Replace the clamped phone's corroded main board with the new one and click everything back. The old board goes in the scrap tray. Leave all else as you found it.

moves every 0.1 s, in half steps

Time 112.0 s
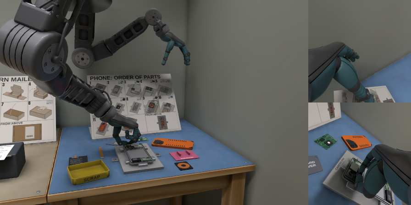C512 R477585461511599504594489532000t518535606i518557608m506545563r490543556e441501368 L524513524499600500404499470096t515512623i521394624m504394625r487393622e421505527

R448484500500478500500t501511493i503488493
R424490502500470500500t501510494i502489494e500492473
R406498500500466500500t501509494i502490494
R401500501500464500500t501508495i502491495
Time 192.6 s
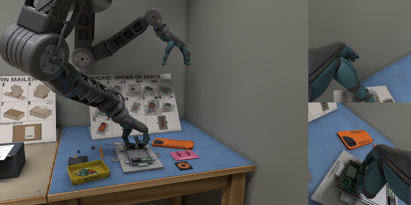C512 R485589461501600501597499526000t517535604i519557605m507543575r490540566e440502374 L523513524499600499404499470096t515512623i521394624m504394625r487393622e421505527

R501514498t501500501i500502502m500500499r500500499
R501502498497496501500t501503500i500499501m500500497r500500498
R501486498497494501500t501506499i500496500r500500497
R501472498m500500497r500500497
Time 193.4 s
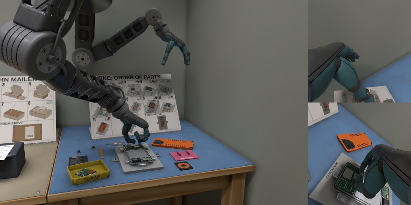C512 R485585461500600500596500529001t518535606i518559608m507543574r490540566e439501371 L524512524499600499404499471096t515512623i521394624m504394625r487393622e421506527

hold
hold
hold
R499500502
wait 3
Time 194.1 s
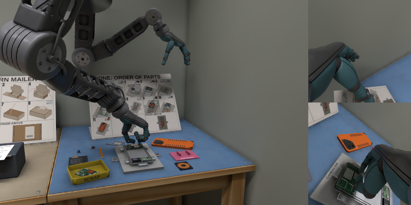C512 R484585461500600500596500529001t518535606i518559608m507543574r490540566e439501372 L524512524499600499404499470096t515512623i521394624m504394625r487393622e421506527

R489496503500490500500
R477492506500478500500t500499500i500501500
R464494508500468500500
R455498509503466499500t500499500i500502500
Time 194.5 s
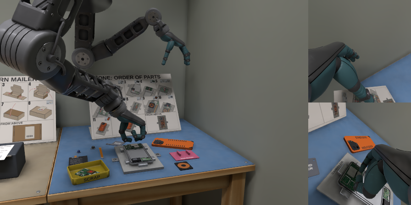C512 R480584462500600500591500542002t518534606i518559608m507543574r490540566e439501368 L524513524499600499404499471096t515512623i521394624m504394625r487393622e421506527

R450500512503464499500t500499500
R448500511501462498500t500498500i500502500
R452500512500462500500
R452500512502464501500t500498500
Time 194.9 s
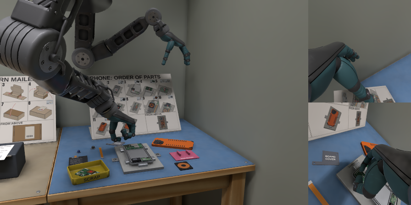C512 R470584464501600501577499564004t518533606i518561608m507543574r490540566e442501364 L523512524499600499404499470096t515512623i521394624m504394625r487393622e421506527

R450498512502464501500
R448500511502464501500t500498500i499502500
R450500512502464501500
R452500512503464499500
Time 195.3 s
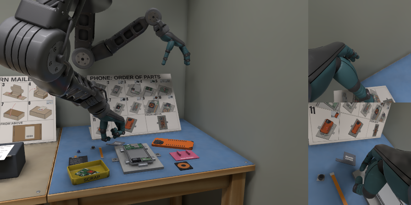C512 R460584467501600502558498581007t518531606i518563608m507543574r490540566e445501361 L523513524499600499404499470096t515512623i521394624m504394625r487393622e421506527

R452500512503462499500i500501500e531510493
R450502512502462501500t500498501i500501500e534510498
R452506512500464500500t500498500i500501500e535512502
R450510512500466500500i500501500e531510509
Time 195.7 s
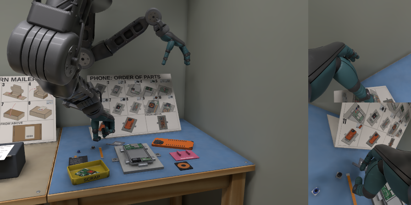C512 R450584469501600503535497594009t518529607i518564608m507543574r490540566e451503361 L524512524499600499404499470096t515512623i521394624m504394625r487393622e421506527

R455520511502472501500i500501500e519510514
R464530510501482503500
R477532506
R491526503
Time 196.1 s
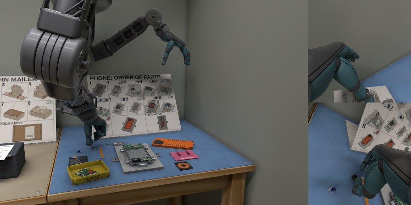C512 R442589471501600504521496598010t518529606i518565608m507543574r490540566e453505364 L523513524499600500404499470096t515512623i521394624m504394625r487393622e421506527

R498516499500500500500
hold
hold
hold
R500506500500498500500
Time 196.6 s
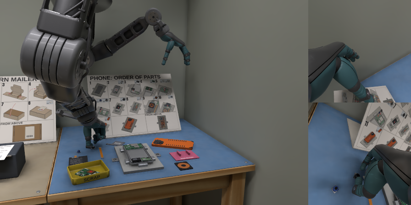C512 R442591471501600504521496598010t518529606i518565608m507543574r490540566e453505365 L524512524499600499404499470096t515512623i521394624m504394625r487393622e421506527

R500512500500496500500
R500516500500496500500
R500514500500496500500
R501512498
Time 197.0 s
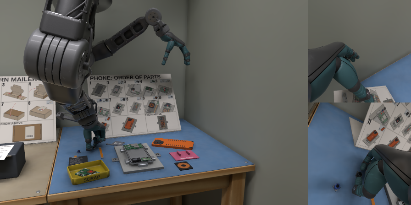C512 R442594471501600504518496598010t518529606i518565608m507543574r490540566e454505366 L524513524499600499404499470096t515512623i521394624m504394625r487393622e421506527

R502506501
hold
hold
R500502500t500505500i501495500
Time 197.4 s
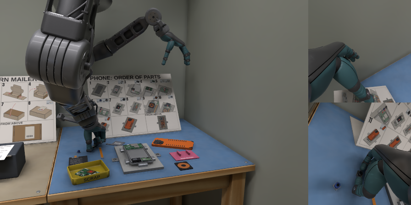C512 R442595471501600504518496598010t518529606i518565608m507543574r490540566e454505367 L524513524499600499404499470096t515512623i521394624m504394625r487393622e421506527

hold
Ri500495500
Ri500496500
hold
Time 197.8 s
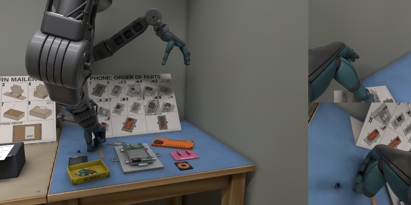C512 R442595472500600504518496598003t518533606i518560608m507543574r490540566e454505367 L524513524499600499404499470096t515512623i521394624m504394625r487393622e421506527

Rt500498500i500499500
Rt500501499i500497498m500500499r500500498
Rm500500497r500500497
R501500498
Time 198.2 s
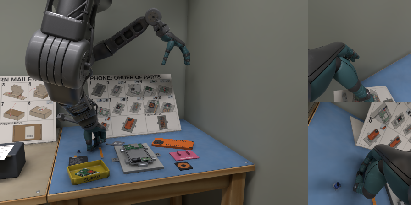C512 R442595471501600504518496598003t518533606i518559607m507543572r490540564e454505367 L523513524499600499404499471096t515512623i521394624m504394625r487393622e421506527

R500496500t500503498i501495498m500500497r500500497
R500490500t500504498i501494498m500500497r500500497
R500480500t500505498i501493498m500500497
R504468499i501492497m500500497r500500497
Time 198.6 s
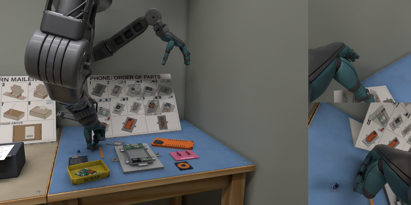C512 R442592471500600504518496598003t518533606i518559608m507543569r490540561e454505366 L523513524499600499404499471096t515512623i521394624m504394625r487393622e421506527

R516460497500496500500t501507497i502492496m500500497
R531456495500490500500
R550464493500482500500m500500497r500501498
R568476490500472500500
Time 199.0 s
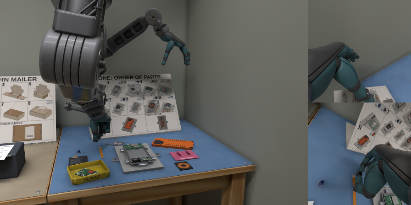C512 R449584470500600504509496600003t518533607i519558608m507543565r490541558e462505361 L523513524499600499404499470096t515512623i521394624m504394625r487393622e421506527

R579488487500468500500e631500488
R584496486500466500500m500501498r500501498
R584502486500466500500
R581504488499466502500
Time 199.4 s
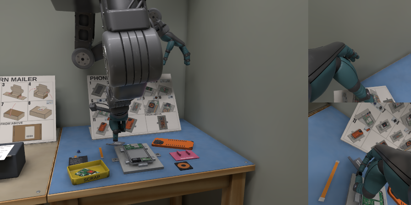C512 R466584467500600504485496599003t518533607i519558608m507544563r490542556e489504360 L523512524499600500404499470096t515512623i521394624m504394625r487393622e421506527

R571508487499470502500
R557514491499476502500
R531520495499486502500
R511520499
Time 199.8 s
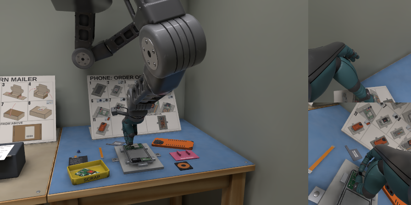C512 R476587465499600503471497595003t518533607i519558608m507544563r490542556e507499363 L524512524500600500404499470096t515512623i521394624m504394625r487393622e421506527

R498514499
hold
hold
hold
R499500502500506500500
